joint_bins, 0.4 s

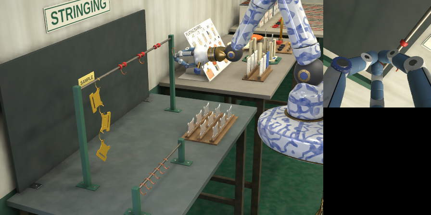R joints 14 16 7 138 -7 -54 1, 610 -38 317, 99 0 -17, 17 0 99, 0, tips 0 -7 147, 8 5 146, -7 4 146. Torso joints 510. Base. Camera -136 1674 855, 40 -83 -38, -91 -42 -4

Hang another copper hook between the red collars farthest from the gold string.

128 130 128 124 128 130 128 0 128 128 128 128 128 128 128 128 128 128 128 128 128
